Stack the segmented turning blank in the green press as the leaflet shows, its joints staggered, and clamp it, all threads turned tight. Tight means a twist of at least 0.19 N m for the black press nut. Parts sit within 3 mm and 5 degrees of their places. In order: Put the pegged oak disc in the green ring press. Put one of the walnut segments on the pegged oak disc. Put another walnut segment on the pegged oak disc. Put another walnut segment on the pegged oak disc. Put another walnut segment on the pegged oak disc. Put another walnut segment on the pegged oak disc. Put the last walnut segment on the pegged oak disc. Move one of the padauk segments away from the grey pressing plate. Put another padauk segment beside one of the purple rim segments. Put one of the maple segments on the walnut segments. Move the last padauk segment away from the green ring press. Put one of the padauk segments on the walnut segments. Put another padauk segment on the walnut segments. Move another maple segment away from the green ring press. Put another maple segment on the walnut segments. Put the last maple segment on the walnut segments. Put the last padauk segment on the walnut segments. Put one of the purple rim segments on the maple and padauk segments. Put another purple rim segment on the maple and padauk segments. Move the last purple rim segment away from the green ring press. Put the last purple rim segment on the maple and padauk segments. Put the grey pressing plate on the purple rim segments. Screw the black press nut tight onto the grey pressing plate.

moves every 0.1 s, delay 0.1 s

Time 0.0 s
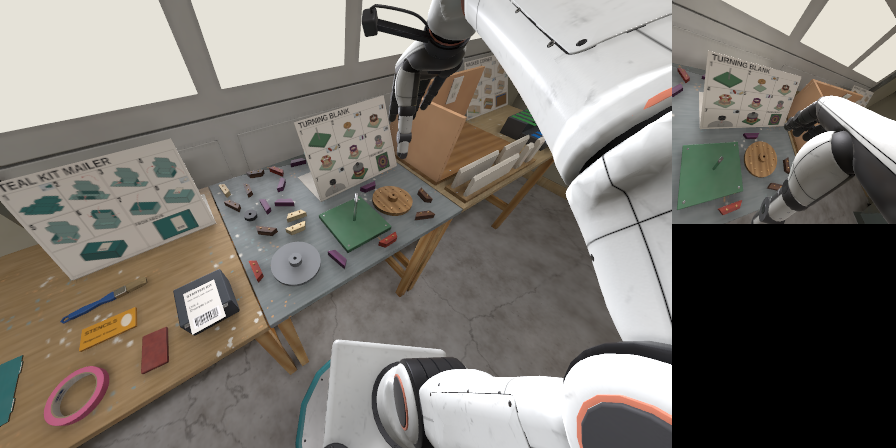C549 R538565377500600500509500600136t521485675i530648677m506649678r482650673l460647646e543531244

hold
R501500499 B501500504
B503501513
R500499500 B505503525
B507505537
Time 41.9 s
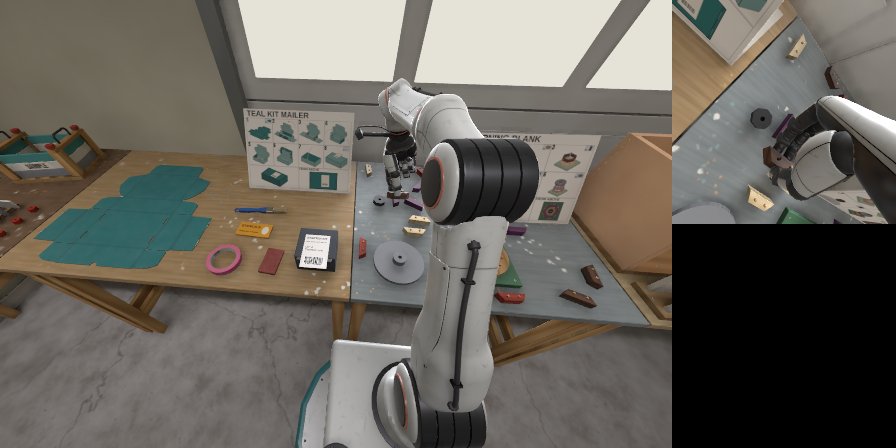C549 R554632399517581444520552583017t522548676i534585678m509587678r486561579l469559572e543544304

hold
R500500499499500500500
R501499499499500500500
R501496499
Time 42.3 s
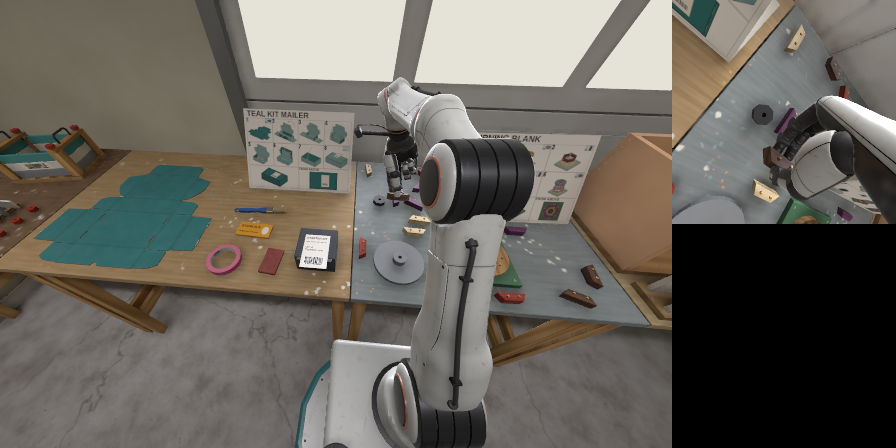C549 R554632398517580442521554581017t522548676i534585678m509587678r486561579l469559572e542545305

R500491499e500493501
R500485499e500485501
R501480499e500480501
R501476499e500479500
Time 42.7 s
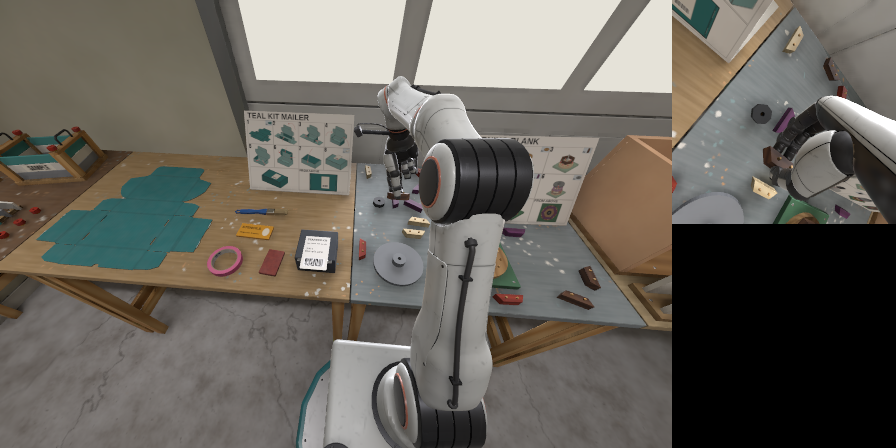C549 R554631398517580442521554581017t522548676i534585678m509587678r486561579l469559572e542544305

R501472499e500478500
R500475499e500479500
R500479499e500480501
R500479499e500480501
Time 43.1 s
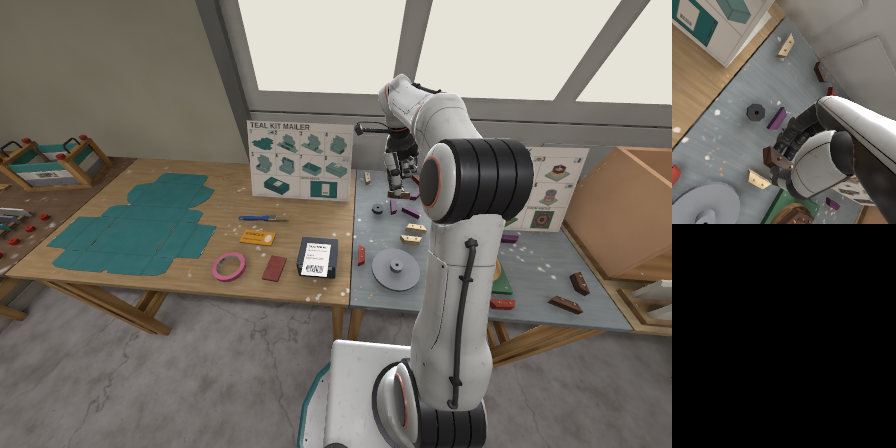C549 R554630398517580442521554581017t522548676i534585678m509587678r486561579l469559572e542544305

R501478499e500480500
R501478499e500480500
R501480499e500480501
R500479499e500479501
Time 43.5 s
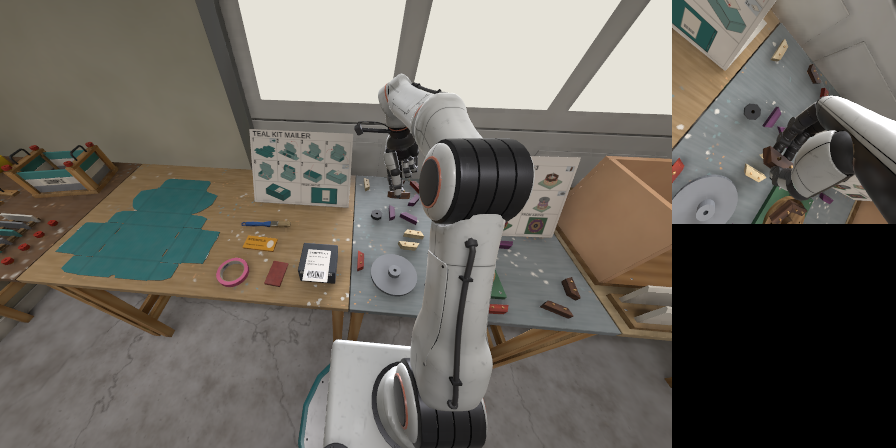C549 R554630398517580442521554581017t522548676i534585678m509587678r486561579l469559572e542544305

R500479499e500479500
R500478499e500480500
R501479499e500480500
R501479499e500480500
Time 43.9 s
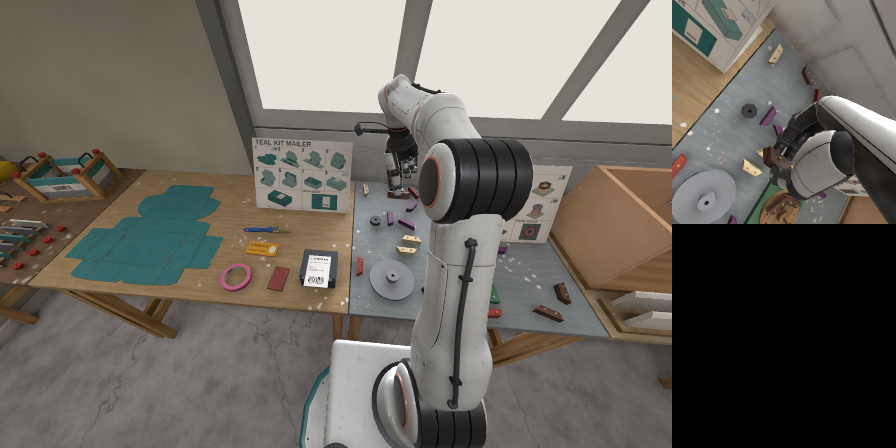C549 R554630398517580442521554581017t522548676i534585678m509587678r486561579l469559572e542544305

R501480499e500480500
R500482499e500480501
R500489498e500484501
hold
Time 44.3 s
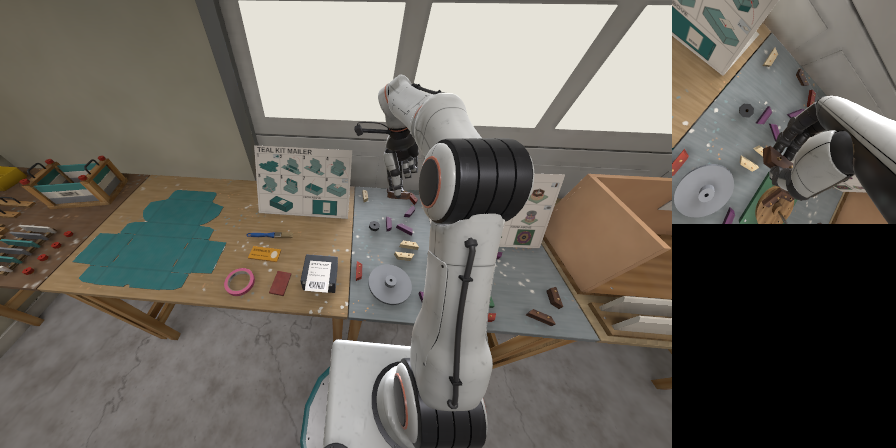C549 R554631398517580442521555581017t522548676i534585678m509587678r486561579l469559572e542544305

R501498499
hold
hold
R500499498
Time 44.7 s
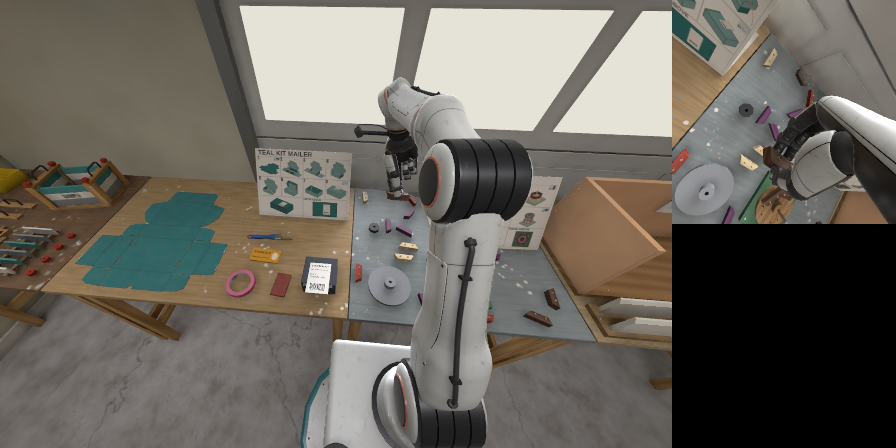C549 R554632398517580442521555581017t522548676i534585678m509587678r486561579l469559572e543545305

R502500497501501500500
R513505491503505500500
R527511484506509500500
R538518478508512499500
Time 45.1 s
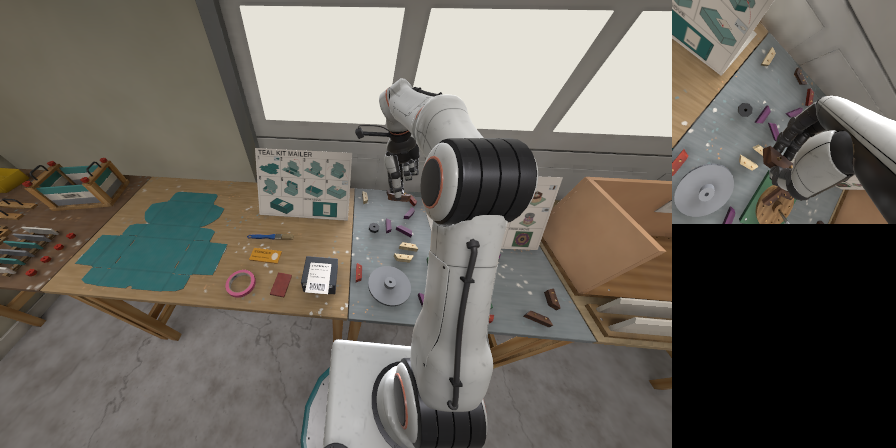C550 R558634396515581444525552582017t522548676i534585678m509587678r486561579l469559572e545542300

R542520475509514498500
R543522474509515498500
R545522473510515497500
R544522474510515496500
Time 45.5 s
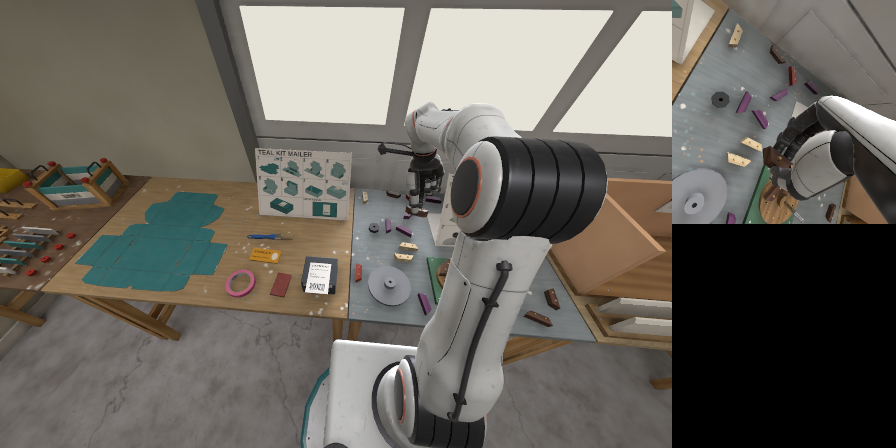C549 R575644386505588452543541580017t522548676i534585678m509587678r486561579l469559572e549537290

R543522474509515495500
R542522474509515494500
R542522474508515494500
R543522473508515493500
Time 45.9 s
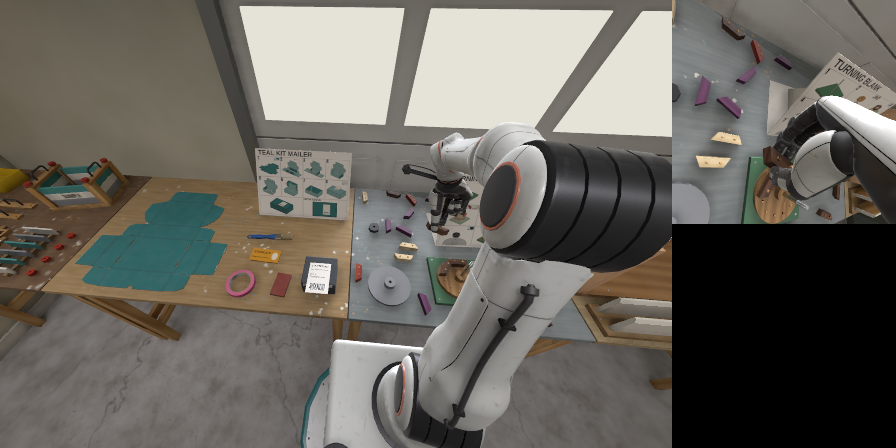C549 R593654376500593464563528573017t522548676i534585678m509587678r486561579l469559572e551535283

R543522473508515492500
R542522474507515492500
R543524474507515492500
R542524475506515491500
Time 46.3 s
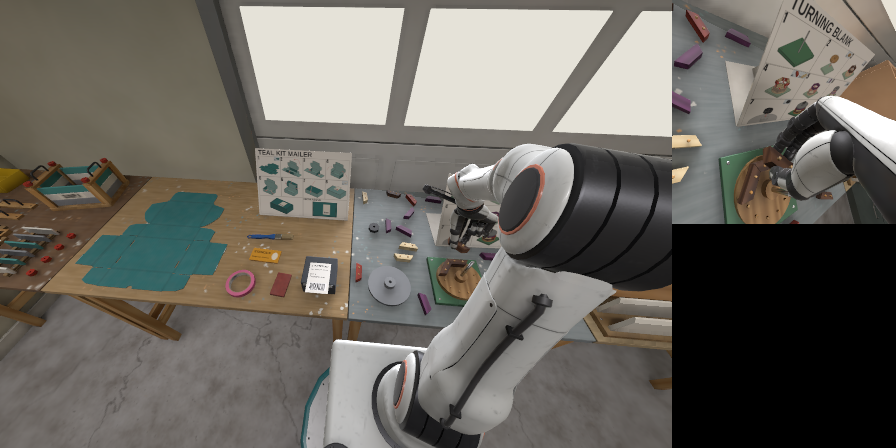C549 R612664366501597475580514558017t522548676i534585678m509587678r486561579l469559572e554535282

R539524476505514491500
R531521482504511492500
R521518487503508494500
R510509494t501512497i498492498m500493498
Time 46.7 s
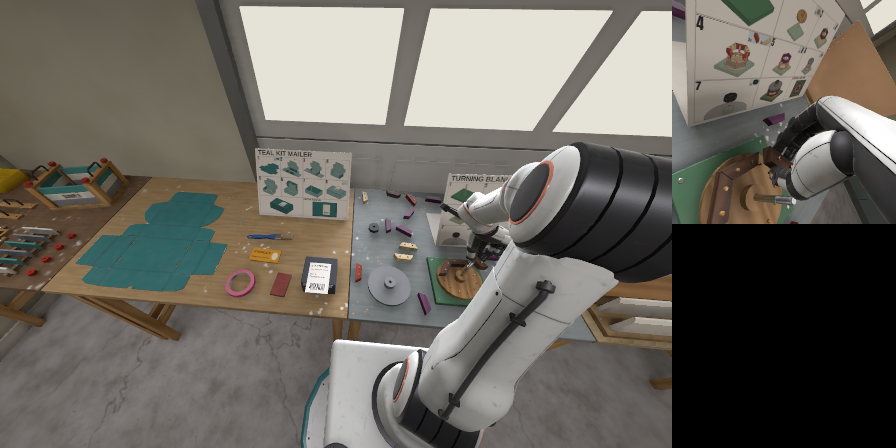C549 R627674357506598481590503543017t522548676i534585678m509587678r486561579l469559572e559537286

hold
hold
R500499500499500498500
R500500500
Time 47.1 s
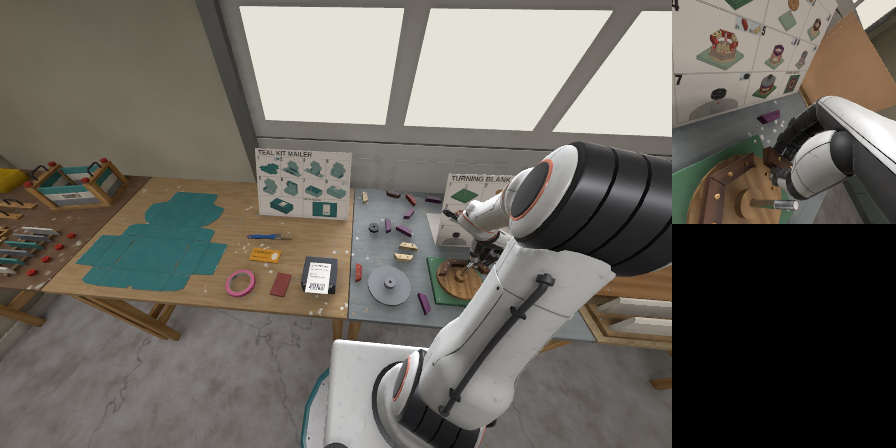C549 R628676356508598482591501541017t521547676i533585678m509586678r486561579l469559572e560537286

hold
R499501499
R497507501499503500500
R495513503498505501500
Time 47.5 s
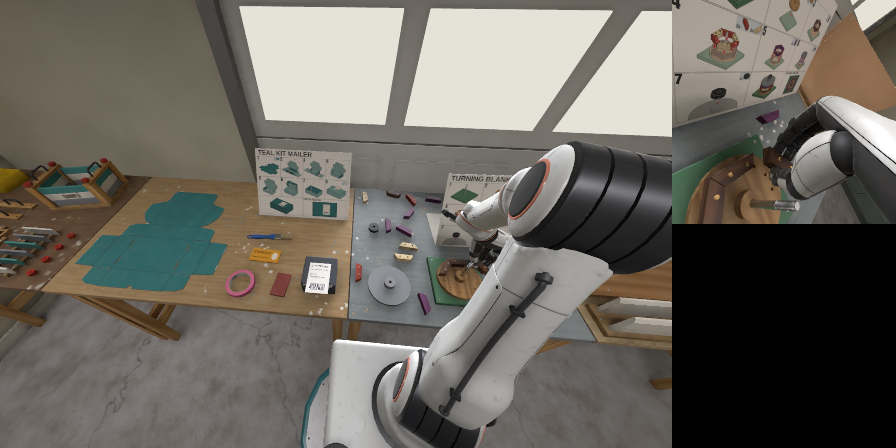C549 R628677356509598481591500541017t521547676i533585678m509586678r486561579l469559572e560538288

R495514503
R497512500500501500500
R498508499
R498505498
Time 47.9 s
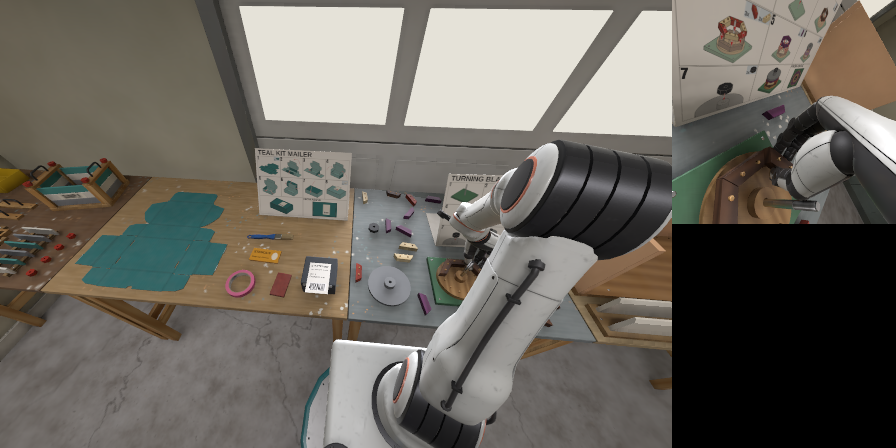C549 R626683357507598479593501537017t521547676i533585678m509586678r486561579l469559572e562540293

R499503499
R499504499
R500505500
R500505499
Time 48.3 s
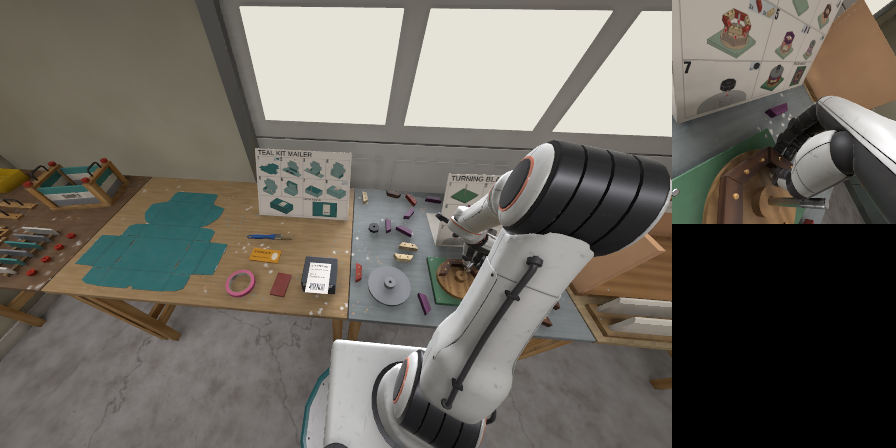C549 R626685357507598479593501537017t521547676i533585678m509586678r486561579l469559572e562541294

R499504499
R499504499
hold
hold
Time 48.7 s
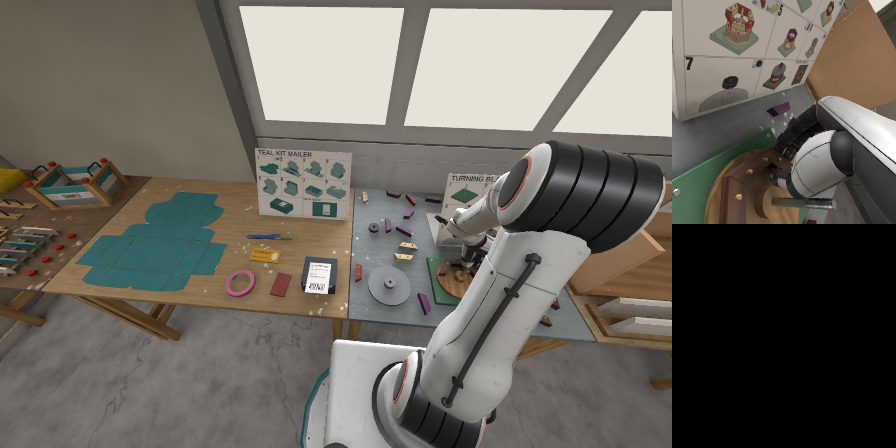C549 R626686357507598479593501537017t521547676i533585678m509586678r486561579l469559572e563541295

R500499499t501507498i500497499m500497499
Rt499500500i500499500m500499500
Rt500499500i500501500m500501500
R500499500t500499500i500502500m500502500
R501498500t500498500i500502500m500502500
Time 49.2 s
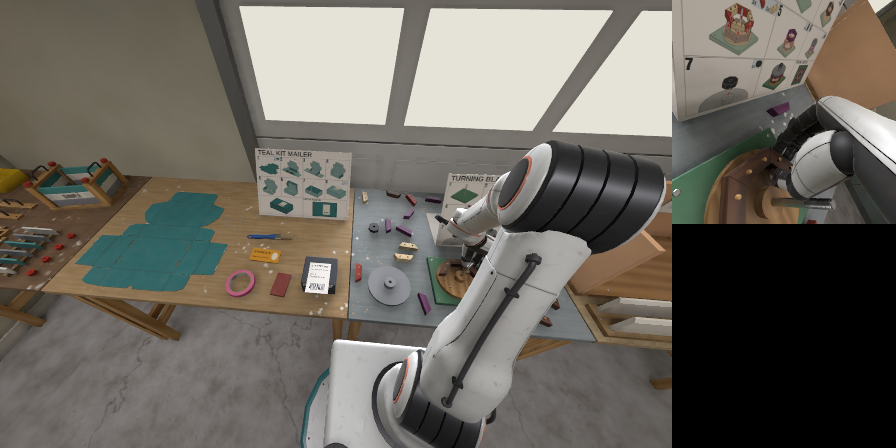C549 R626686357507598479593501537020t521545677i533586678m510587678r486561579l469559572e563541294

R501495500t500498500i500503500m500503500
R501490500t500495500i500506500m500505500r500497504l501498504
R500484500i500506500r500496505l500498504
R498475500t501497500m499503500r500498508l501496505
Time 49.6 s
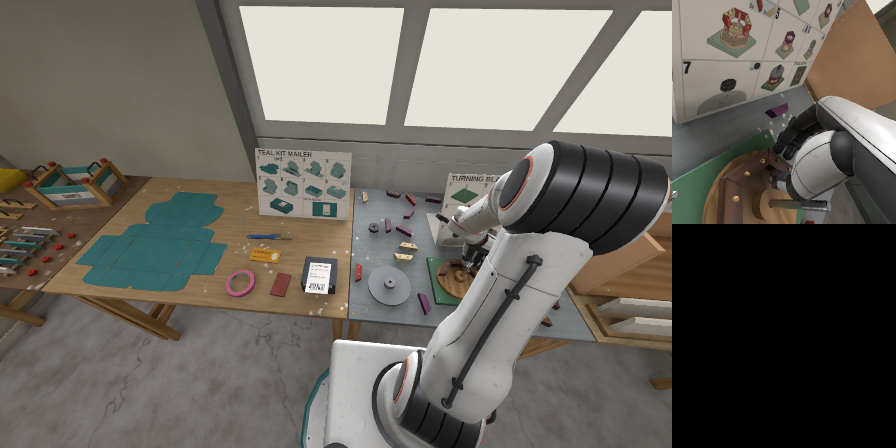C549 R627683357507598479593501537029t520541677i533591678m510592678r486559582l469558575e561540292

R495466503r500499505l501499507
R487461512501498501500r500500504l501499505
R479463521502497502500r500500503l500501504
R471474530503496502500r500500503l500500503
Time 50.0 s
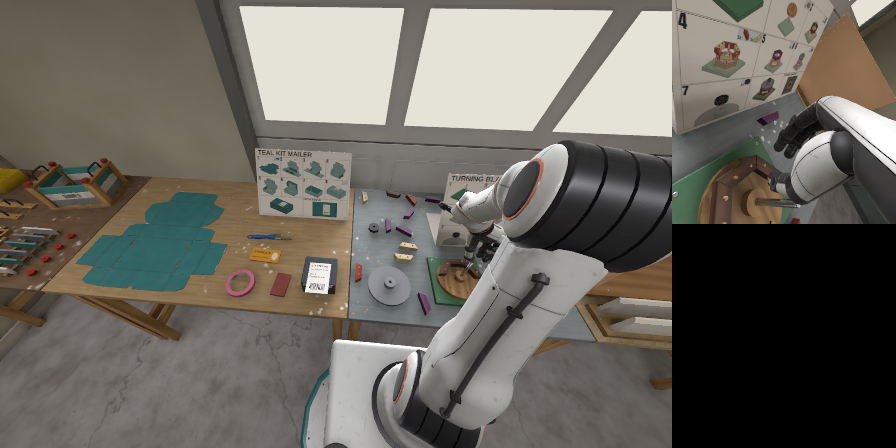C549 R623669361507598481592501539033t521539677i533594678m509594678r486557589l470555582e555536284

R466488536504495503500r500500503
R464499538504495503500r500500503
R463504539504495503500
R463506538504495503500
